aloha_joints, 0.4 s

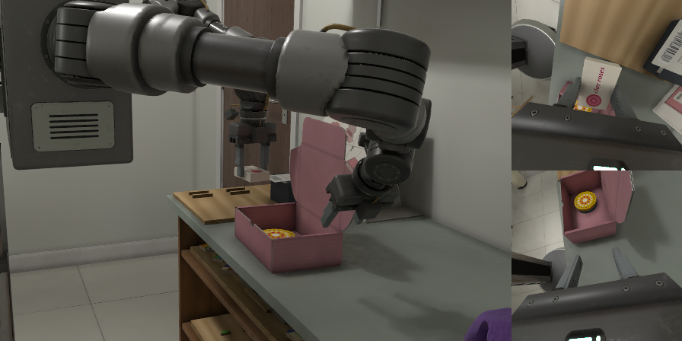R joints 84 52 -103 105 -36 17 60, 511 -183 942, 5 70 -71, 100 -7 0, 56. L joints 104 32 -121 104 -65 6 77, 516 257 939, 0 0 -100, 99 12 0, 54. Torso joints 765. Camera -58 -1097 1264, 39 90 -22, 92 -39 2
[1.822, 0.557, -2.105, 1.822, -1.135, 0.111, 1.349, 0.49, 1.471, 0.901, -1.798, 1.834, -0.627, 0.291, 1.042, 0.51, 0.765]

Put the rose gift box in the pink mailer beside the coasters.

[1.779, 0.277, -2.034, 1.768, -1.140, 0.120, 1.496, 0.45, 1.470, 0.901, -1.798, 1.835, -0.626, 0.290, 1.042, 0.51, 0.766]
